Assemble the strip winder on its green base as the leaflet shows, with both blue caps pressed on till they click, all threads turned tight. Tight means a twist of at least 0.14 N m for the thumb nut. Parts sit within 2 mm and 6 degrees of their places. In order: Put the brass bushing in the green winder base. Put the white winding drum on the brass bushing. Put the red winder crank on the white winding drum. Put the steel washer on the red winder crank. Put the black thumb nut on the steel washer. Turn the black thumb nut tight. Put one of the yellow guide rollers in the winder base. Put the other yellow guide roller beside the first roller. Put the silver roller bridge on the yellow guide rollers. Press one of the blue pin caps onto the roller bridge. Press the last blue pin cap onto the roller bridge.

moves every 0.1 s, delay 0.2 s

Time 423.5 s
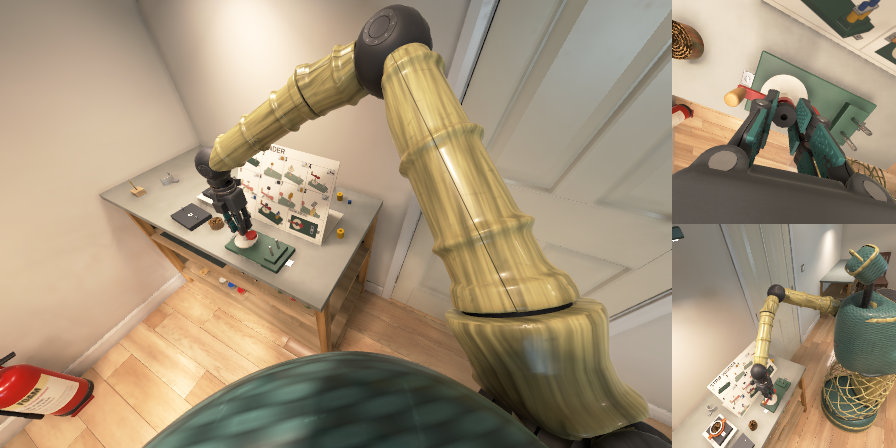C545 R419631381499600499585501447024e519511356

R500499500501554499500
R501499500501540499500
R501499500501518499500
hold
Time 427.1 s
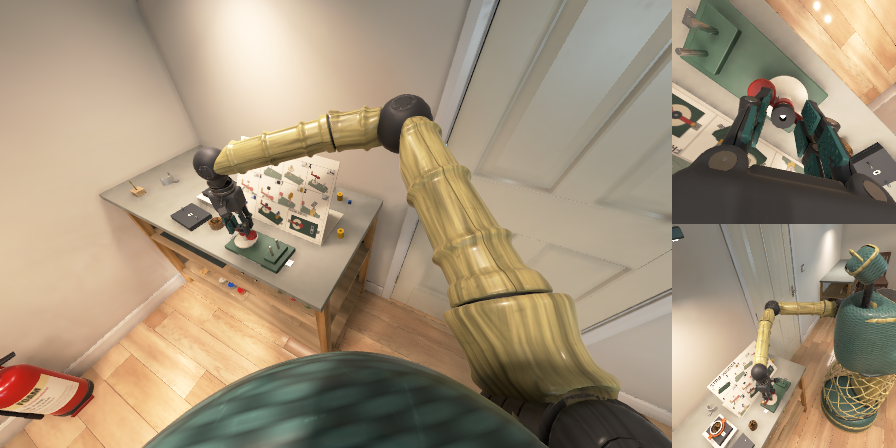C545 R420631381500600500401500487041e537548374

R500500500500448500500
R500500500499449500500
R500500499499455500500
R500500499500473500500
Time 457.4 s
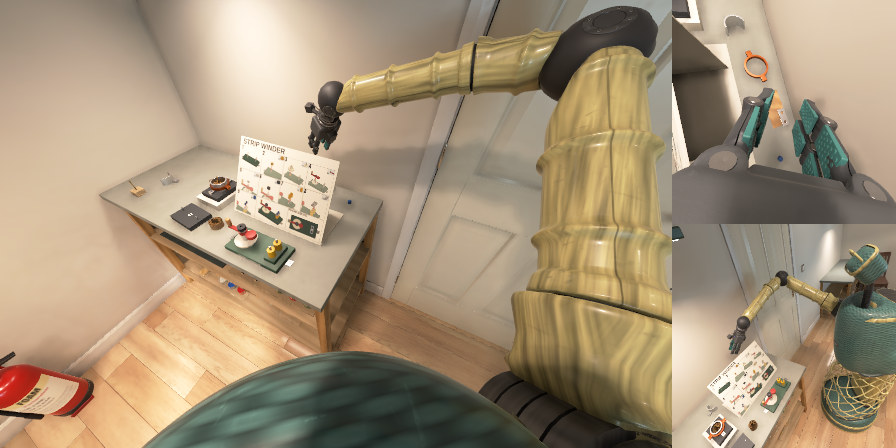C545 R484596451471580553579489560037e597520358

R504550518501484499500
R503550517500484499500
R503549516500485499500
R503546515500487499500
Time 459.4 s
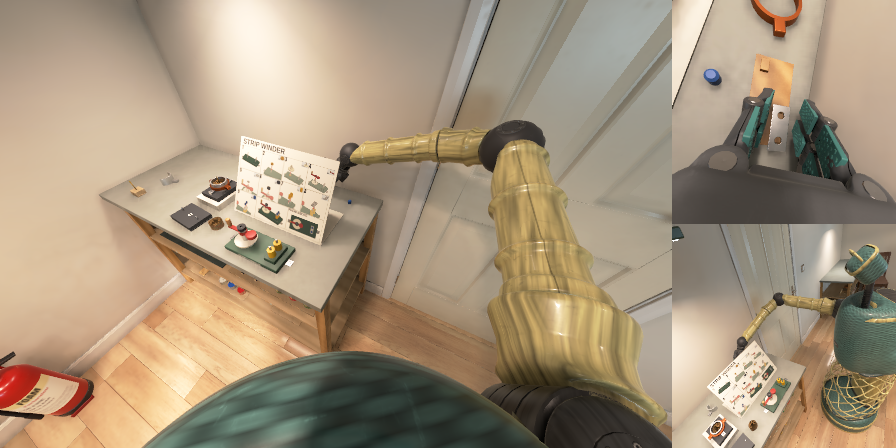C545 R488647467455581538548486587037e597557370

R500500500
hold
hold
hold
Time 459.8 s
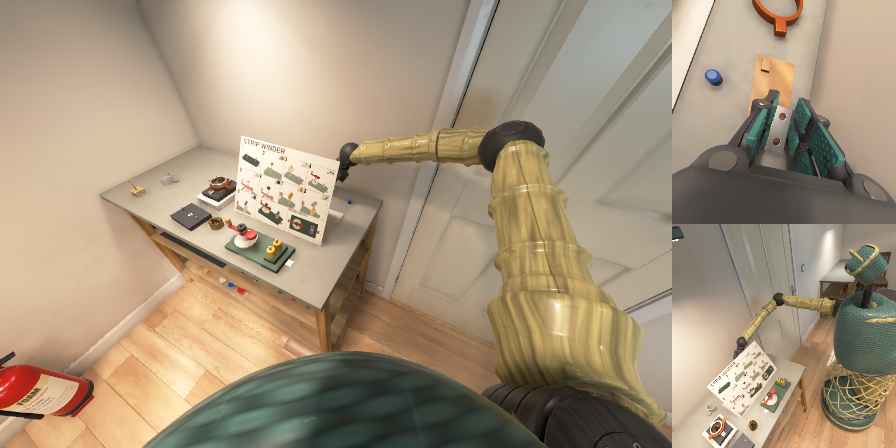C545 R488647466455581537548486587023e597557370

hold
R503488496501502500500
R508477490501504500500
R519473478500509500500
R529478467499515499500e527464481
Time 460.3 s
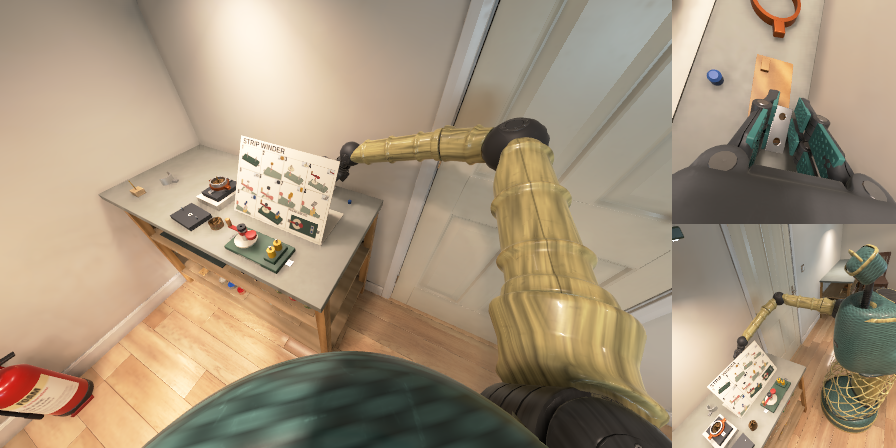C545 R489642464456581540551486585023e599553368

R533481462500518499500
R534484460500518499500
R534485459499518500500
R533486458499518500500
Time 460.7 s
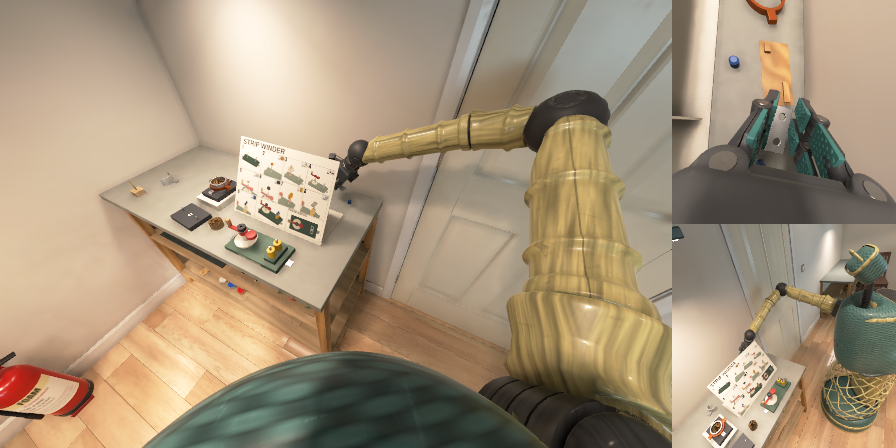C545 R503634449467581549570485570023e612538359

R530486457499519499500
R526485455499519499500e526493480
R520485453500519499500
R515486451500518499500
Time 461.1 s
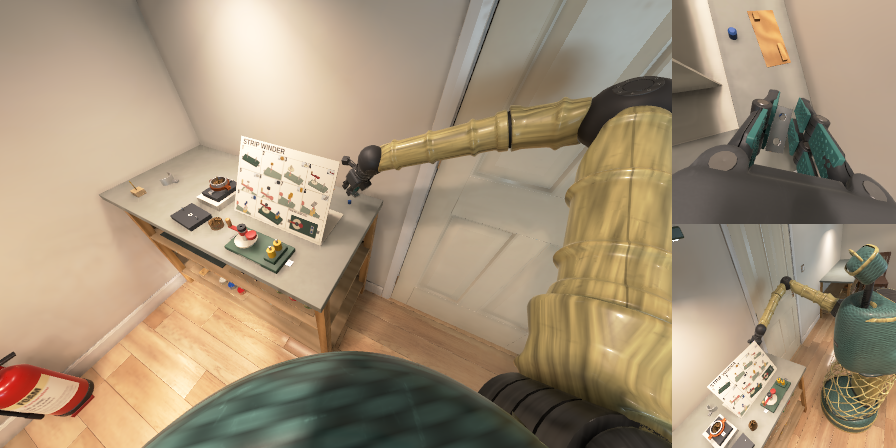C545 R517628430481581556586486549023e626533349

R506486449499517499500
R495486449499516499500
R483488451500513499500
R473491455500511499500
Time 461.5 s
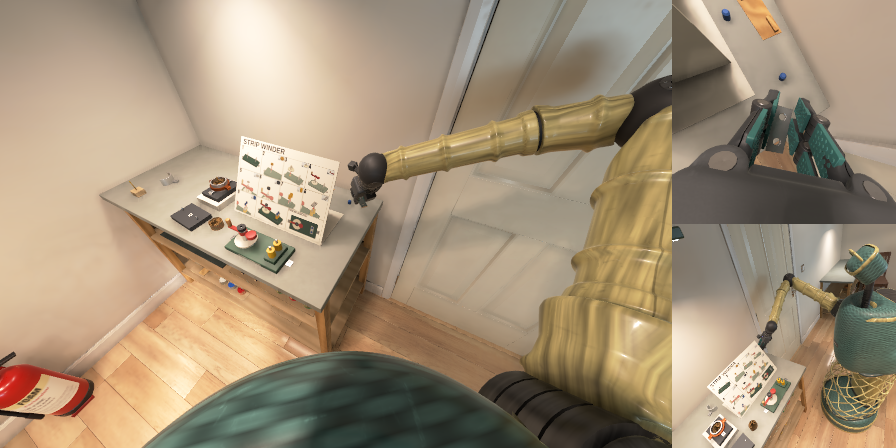C545 R520622409496581559596487525023e628529344

R465493459499509499500
R459494463499508499500
R456496466500508499500e445487524
R454498469500509500500
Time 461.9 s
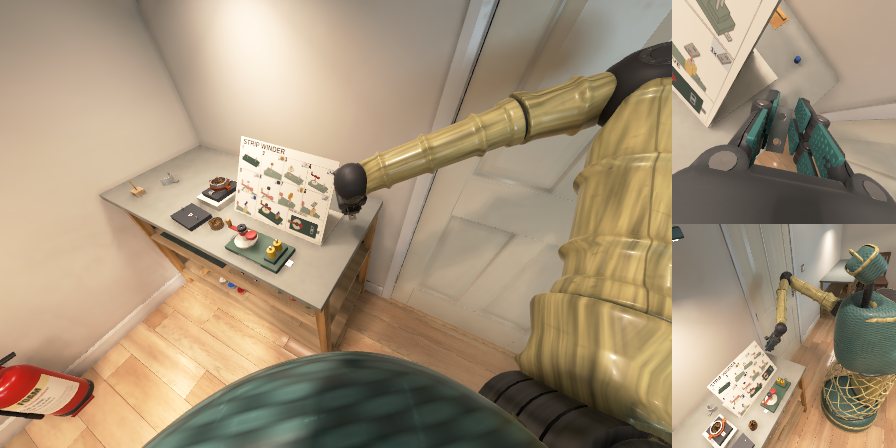C545 R506619390505581559598486512023e612521351

R452500473499511500500
R451501477499513500500
R449502480500515500500
R448504483501515500500
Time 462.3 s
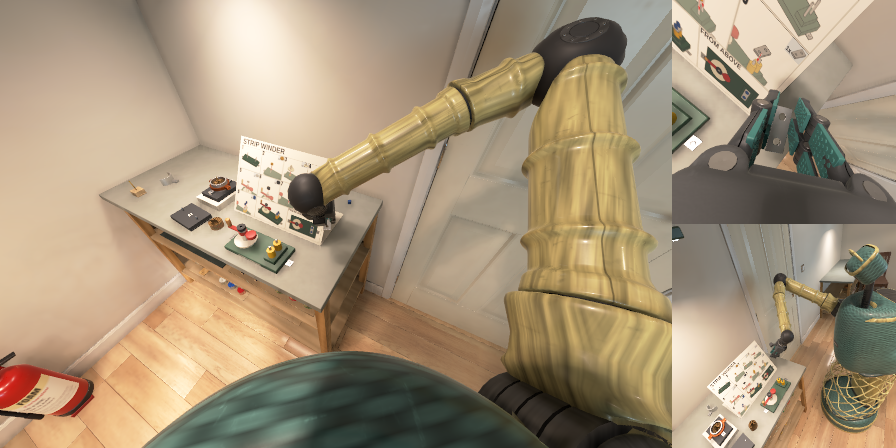C545 R486618378514581557599486495023e584517361

R448506488500516500500
R448507491500517500500
R449510492500517500500e433516506
R453512493501515500500e440520504
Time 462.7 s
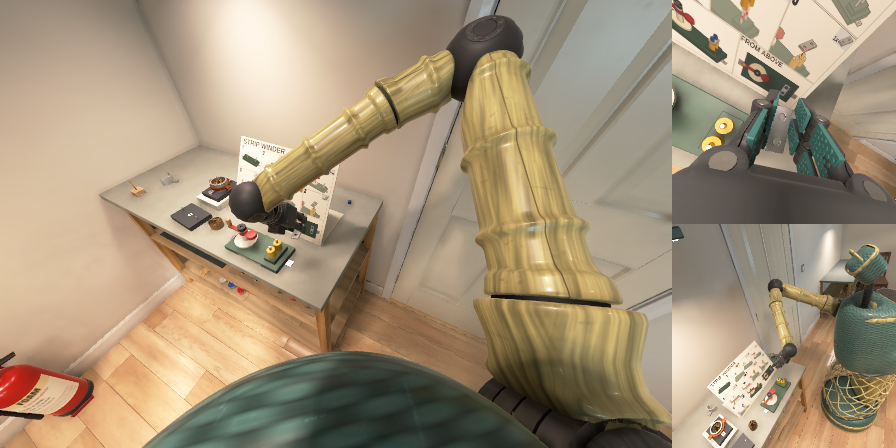C545 R464621372528581551595486471023e551518365

R468516495501510500500e458517502
R484518497500505501500
R495511499
hold
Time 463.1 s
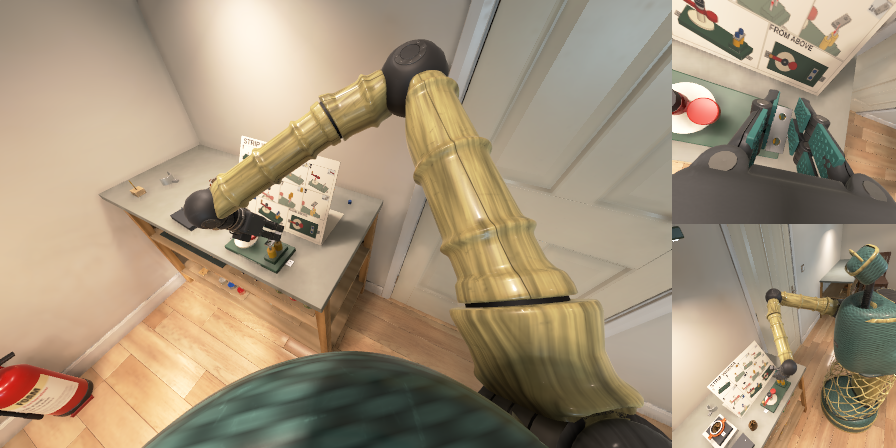C545 R449627370537581546588486455023e532525366

hold
R501501500
R502504501500501499500
R502505501
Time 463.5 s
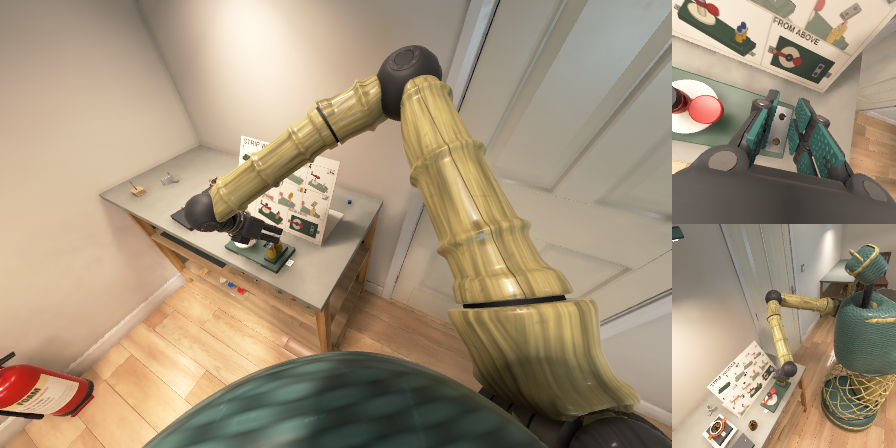C545 R449628370536581546588486455023e532526367

R500505500
R500503500
hold
hold
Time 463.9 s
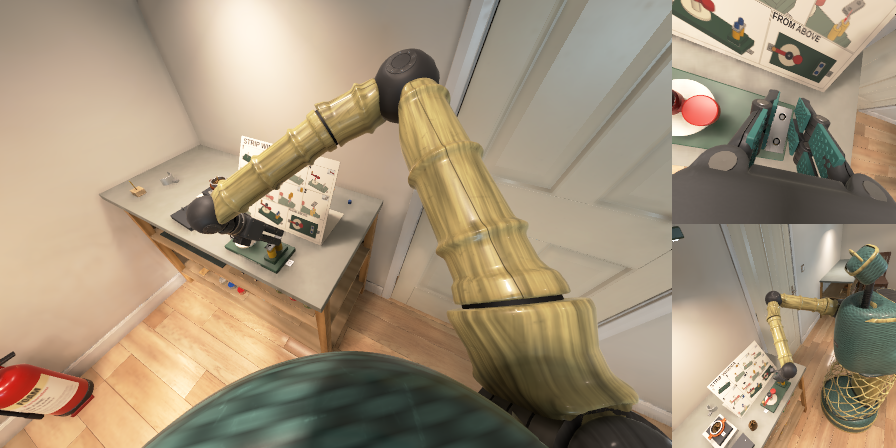C545 R449631370537581545588485454023e531527367

hold
R500505499
R500509499
R500507500
hold
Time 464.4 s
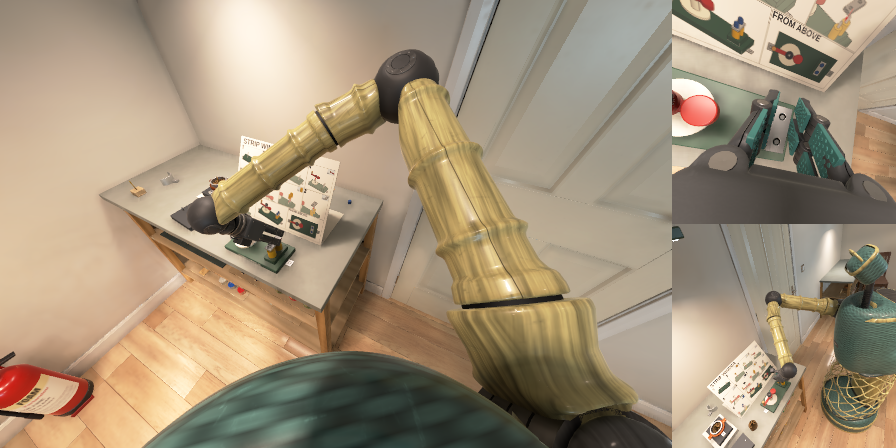C545 R449632370537581545588486454023e531529367

hold
R500501500500500500512
hold
hold
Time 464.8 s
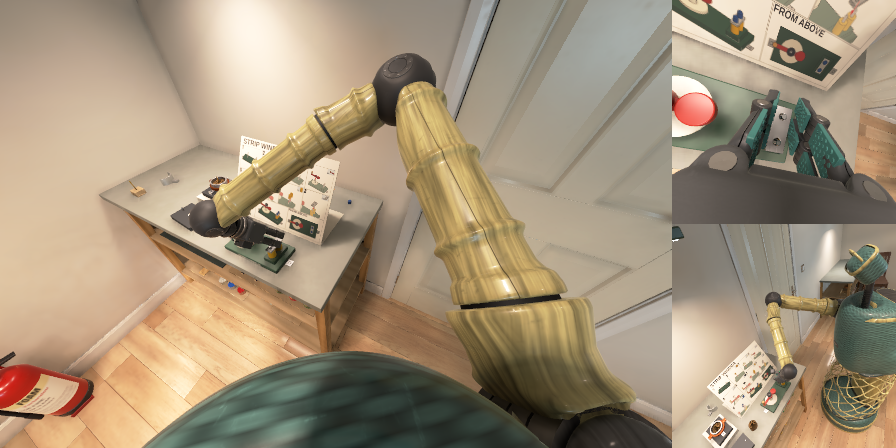C545 R449633370537581545588486454023e530529367

hold
hold
hold
R501487500500500500490
R505474501500499500500
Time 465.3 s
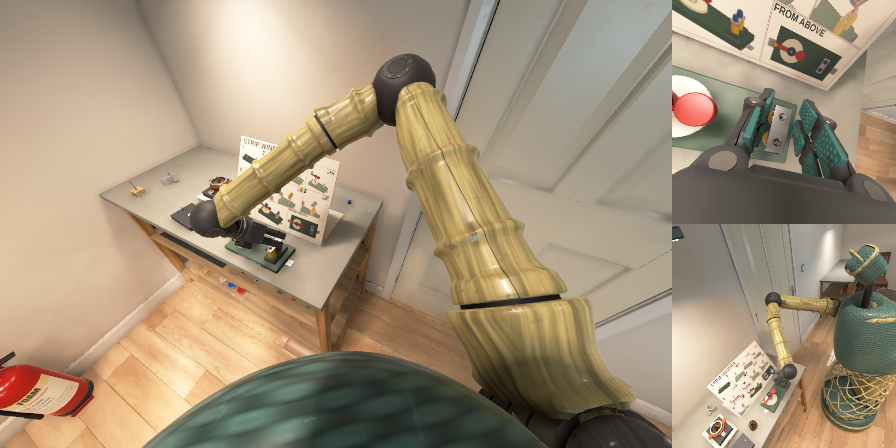C545 R449633370537581545588485454035e530529367

R520471505500493501500
R536476510500487502500
R546482514499484502500e568486498
R549488514499483501500
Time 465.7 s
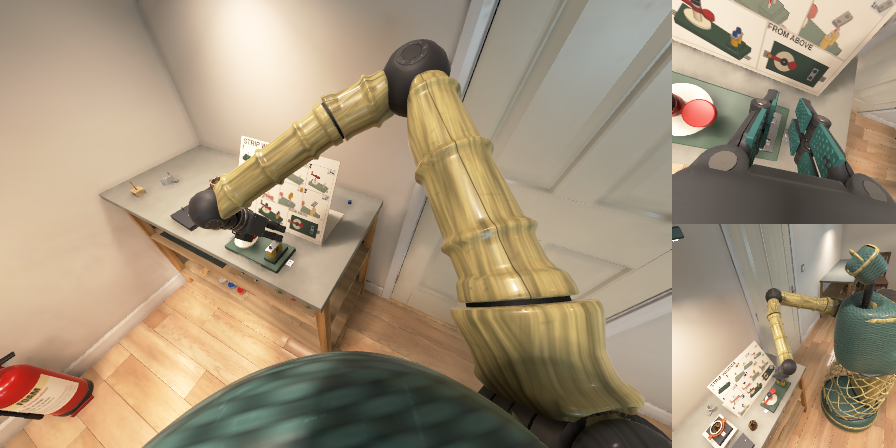C545 R456624372533581548591486461025e545520366

R549491513499483501500
R549492513499483501500
R549492515499482501500
R549494517499482501500
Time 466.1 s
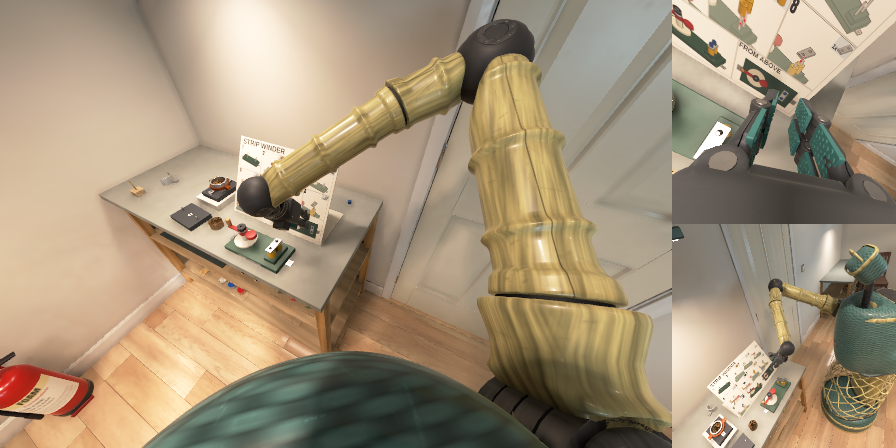C545 R476618378517582554598488486025e577517363

R547494518499483502500
R545495519499483502500e578517472
R543496522499482502500
R541497527500482501500
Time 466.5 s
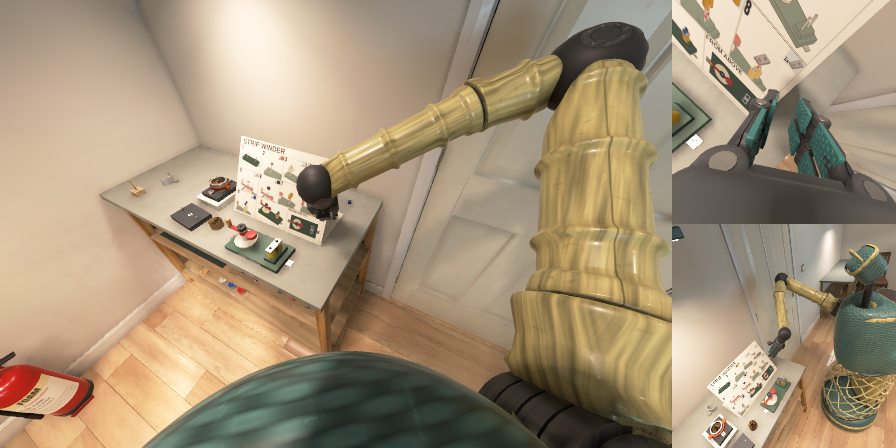C545 R497616386501583556599491513025e611521352

R537499532500482501500
R531500537499483502500
R523504543499484502500
R513507547500484501500e513516495
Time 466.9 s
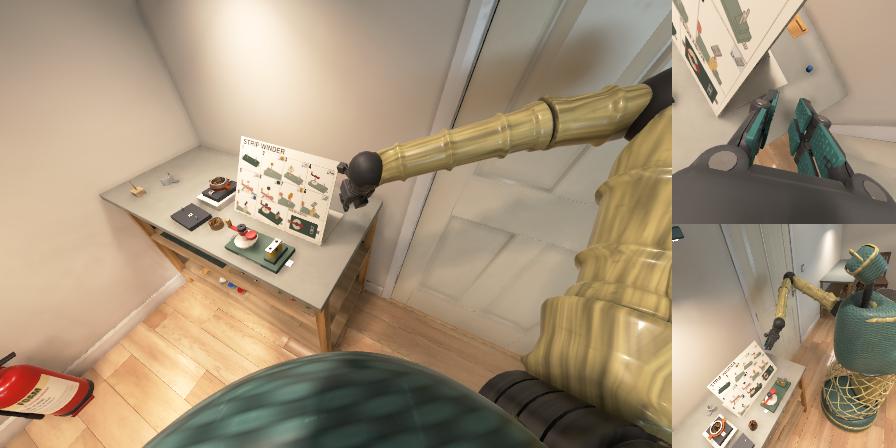C545 R514615399484583553592493539025e636530339

R499509548500484501500e496512508
R486510546500484502500e485508517
R475512541500483502500e477507523
R467513536500482501500e472510527
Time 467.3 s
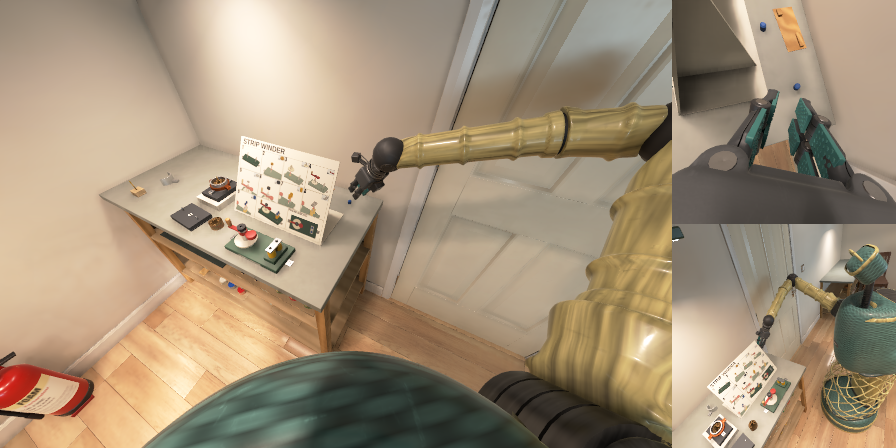C545 R518618419470583547580495560025e636535341

R461513531499482501500
R457513528499482502500
R454513524500482502500
R452514521500482502500
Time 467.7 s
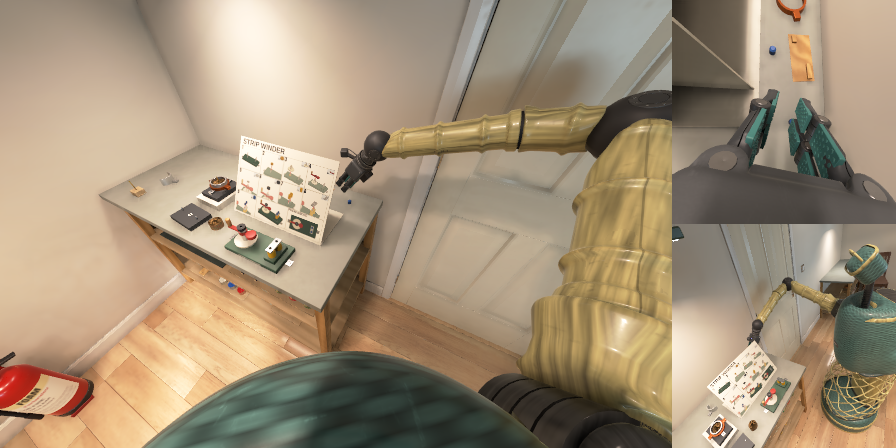C545 R504623435457583536561497579025e622541353

R450514520500482502500
R450515519500483502500
R452516517499484502500
R456517515499485502500
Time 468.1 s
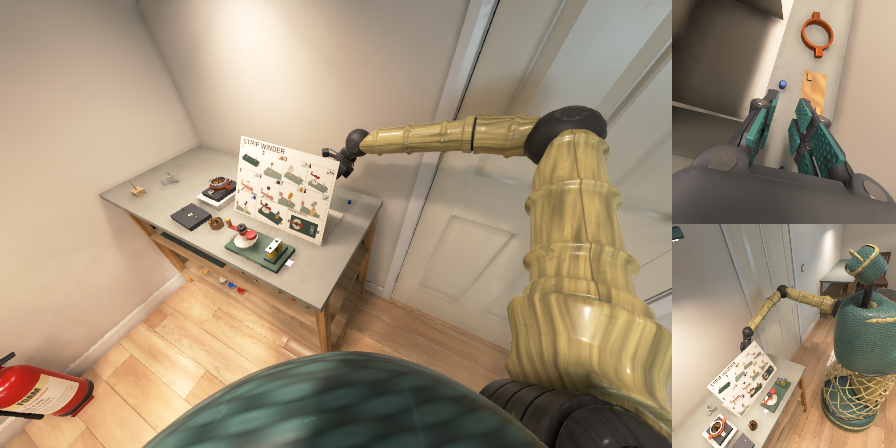C545 R484629445448582522538499593025e606553365

R468518509500489502500
R483518503
R493511500
R497503499500499500500
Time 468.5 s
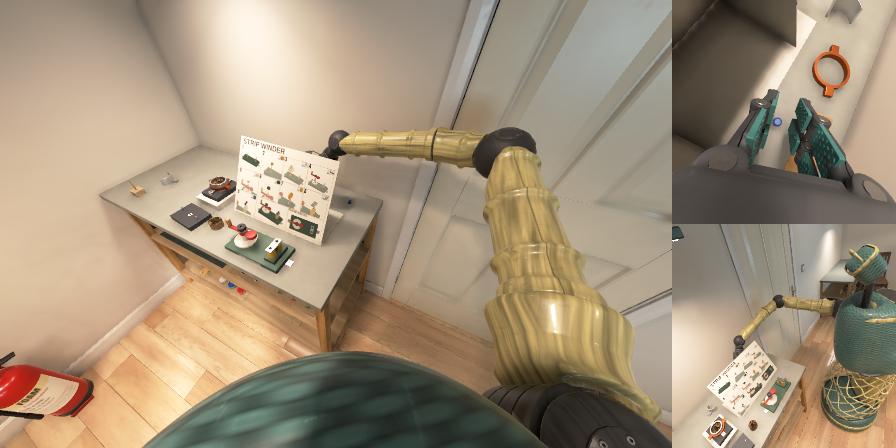C545 R469637450443581511520500598025e594564371

hold
R499500499500500500500
R500502499
R500510499
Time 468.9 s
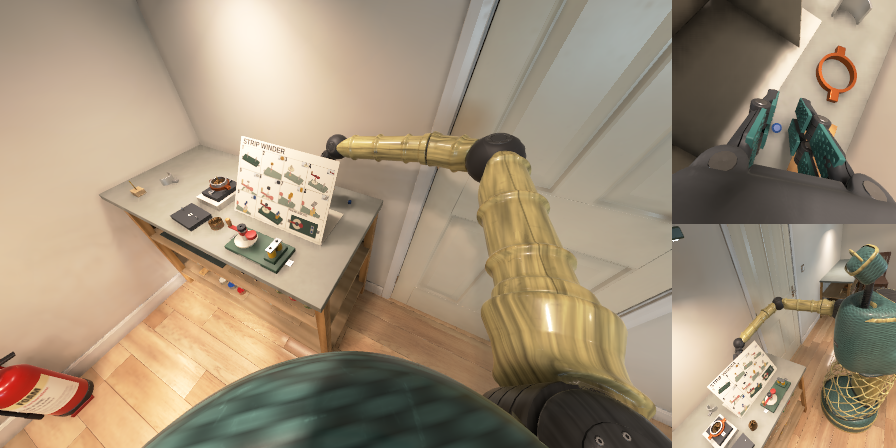C545 R468639451443581511519500598025e593565372

R500518499
R500519499
R500515500
R500508500
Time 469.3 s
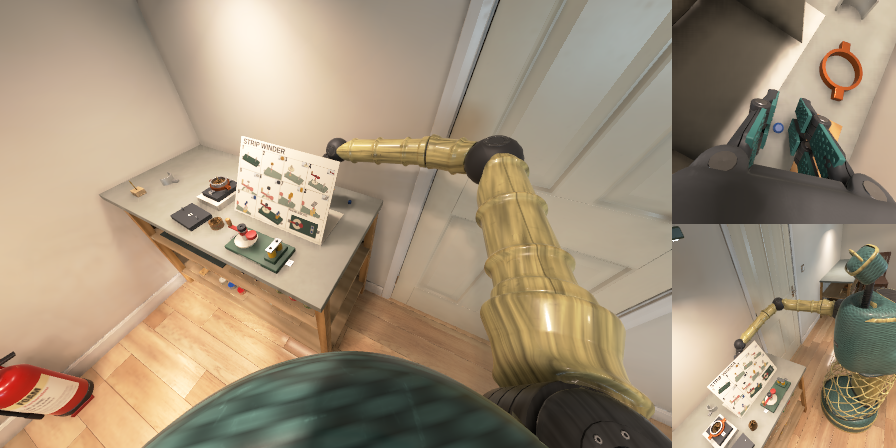C545 R468644450443581511519500598025e593568372

hold
hold
hold
R499499499501500500481
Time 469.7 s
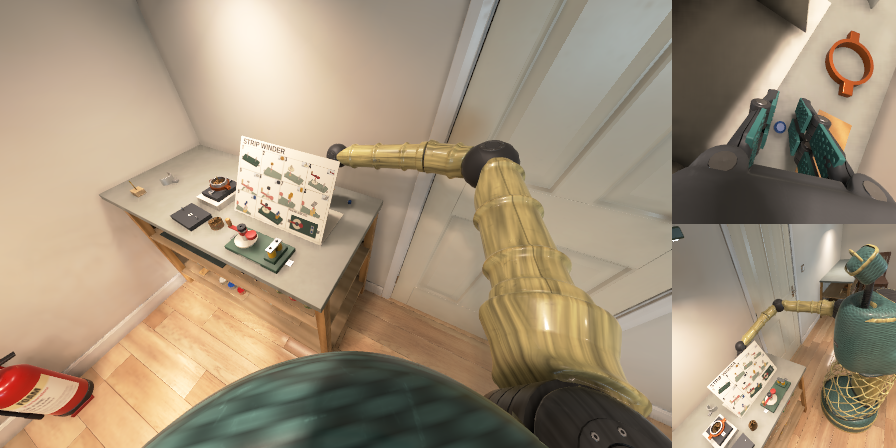C545 R468647450443581511519500598025e592569372

hold
R500500500
hold
R500500500
hold
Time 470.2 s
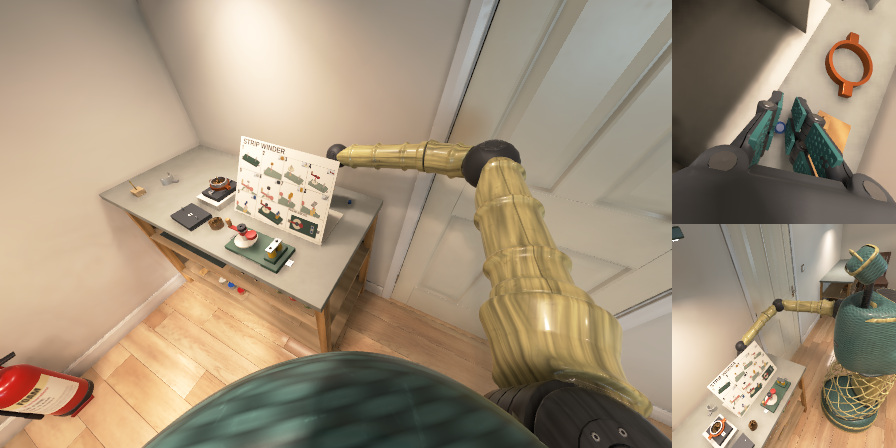C545 R468647450443581512519499598014e592569372

hold
R504488498500502500500
R510476495500505500500
R525470489500510500500
R538474483499514500500
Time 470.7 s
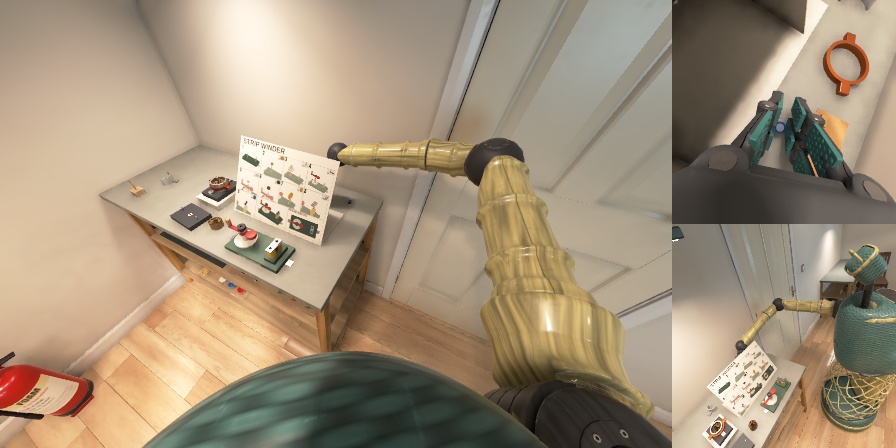C545 R471642449443581514523499597014e596565370

R545476480499517500500
R546478479500517500500
R545479478500518500500
R544480477499518499500
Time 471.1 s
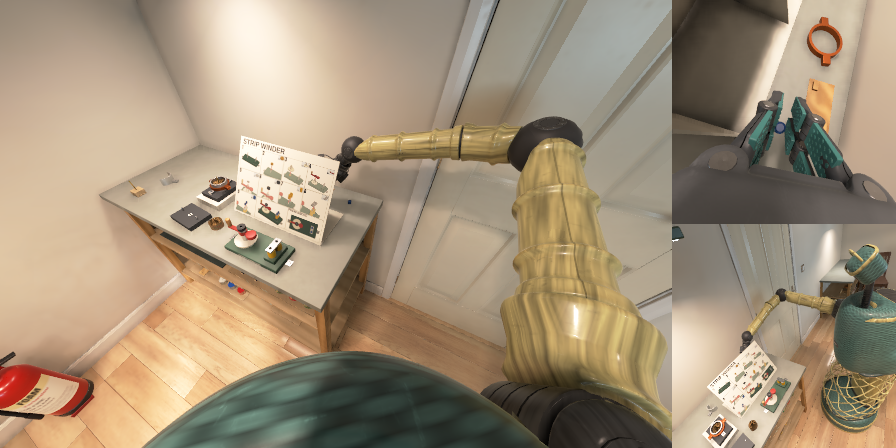C545 R489632442447580527545499589014e613550361

R542480475499518499500
R538480472499519499500
R533480468499519499500e528482472
R526481465500519499500e526488474
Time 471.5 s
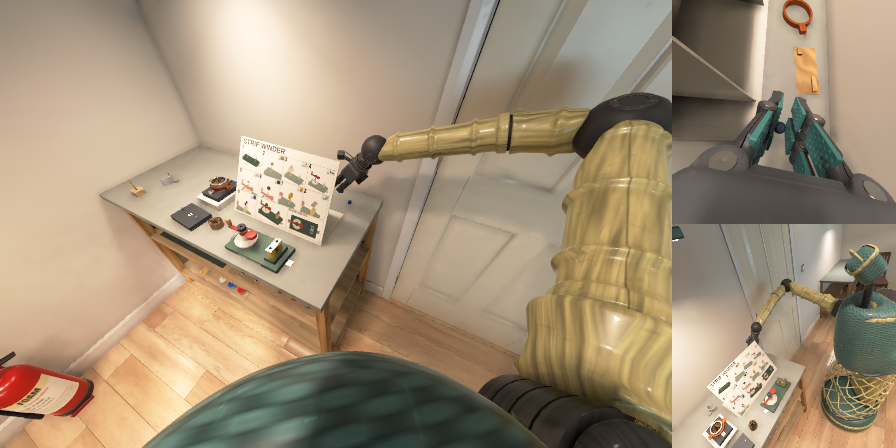C545 R507623431456580540568500573014e628537348

R518482459500519499500e519490479
R509483454499519499500e513490484
R496486452499518499500
R485489452500517499500
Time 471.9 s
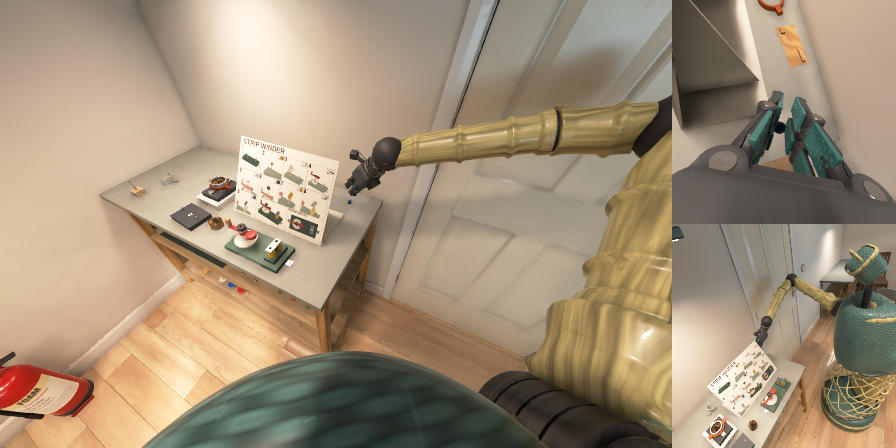C545 R516615413469580551586500552014e638532338

R474493456500517499500
R466496460500518499500
R460501466500519499500
R456503472500519499500
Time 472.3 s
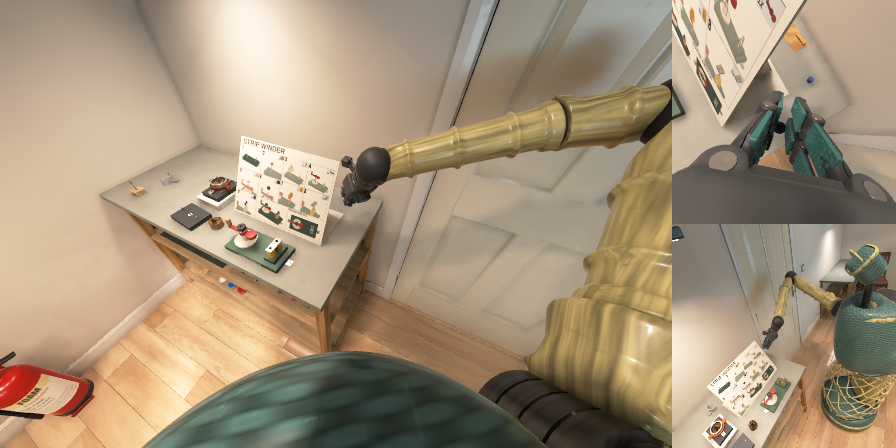C545 R506612394483580557596500528014e627524343

R453506476500519499500
R452507480500519500500e421490532
R450508483500518500500e420496528
R450510485500518500500
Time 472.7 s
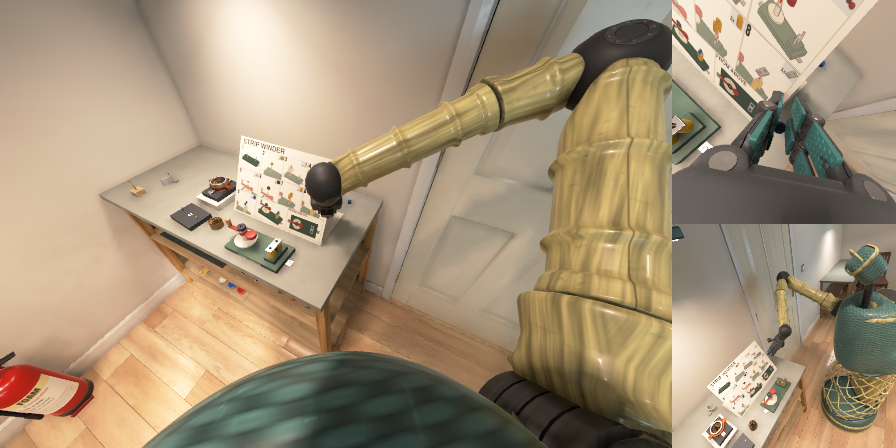C545 R487614383500581559600500499014e595517357

R450511486500518500500
R449511487500518500500
R451513488500518500500
R455515489501516500500
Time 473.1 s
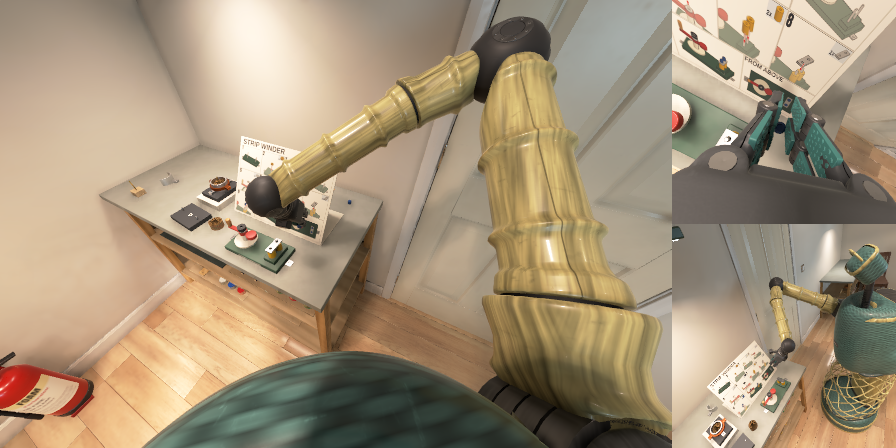C545 R465619376517581556596500471014e560518365

R469517492501510500500
R484517496500505501500
R495511498500502501500
hold
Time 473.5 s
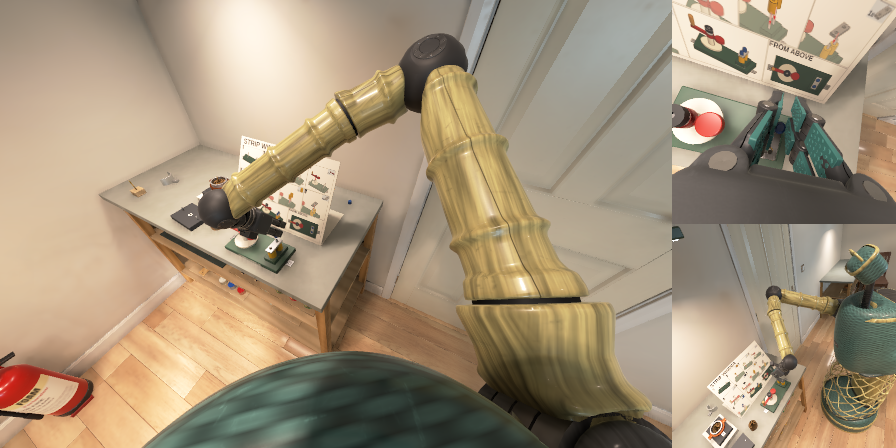C545 R451626373527581553589500455014e540524367

R500500500
hold
hold
hold
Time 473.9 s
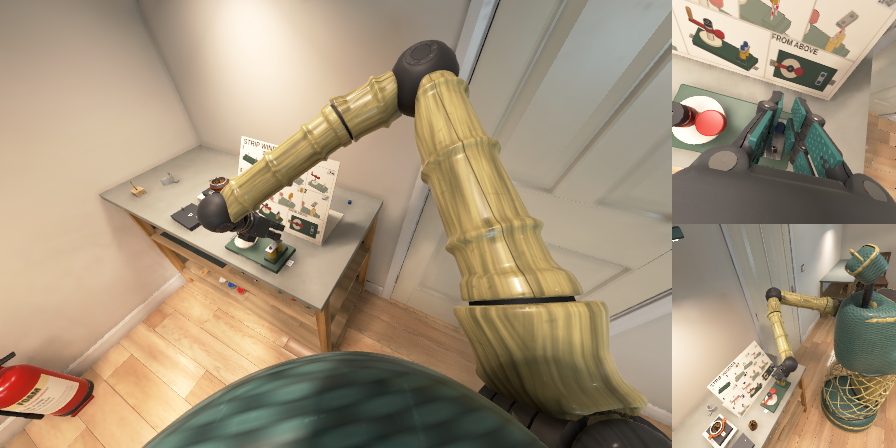C545 R451627373526581553589500455014e539524367

hold
R501500500
hold
hold
hold
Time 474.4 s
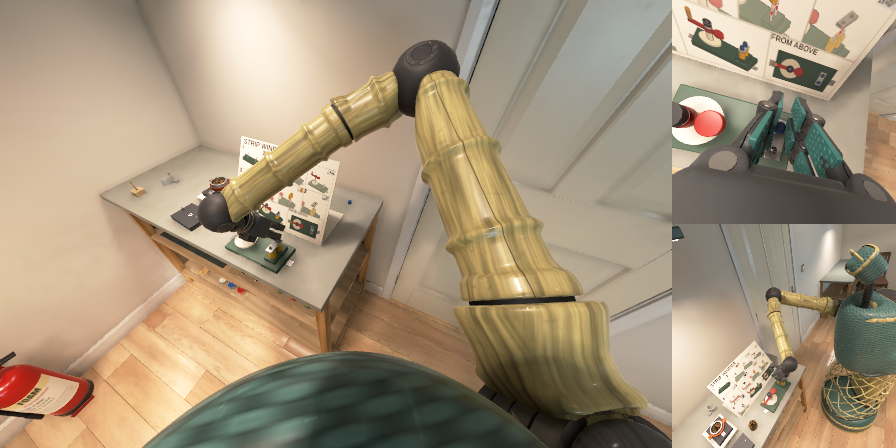C545 R451627373526581553589500455014e539524367

R500501499
R501503499
R501505499
R500505500
R500503500
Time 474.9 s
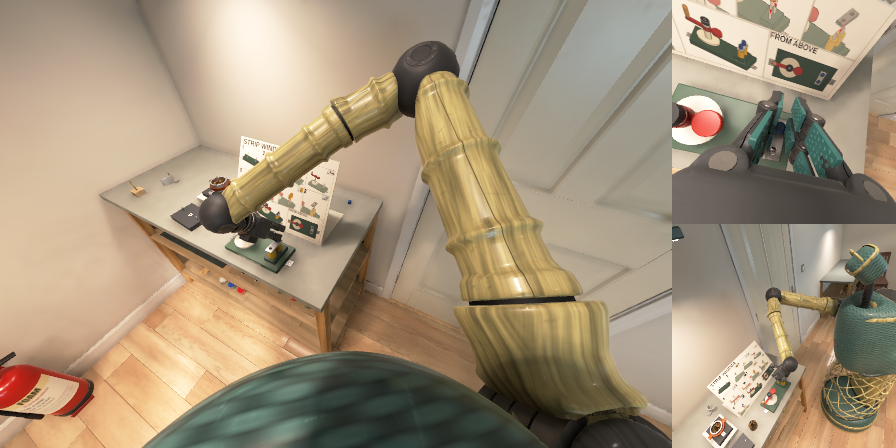C545 R451629373526581553589500455014e539525367

hold
hold
R500503500
R500505500
R500506500
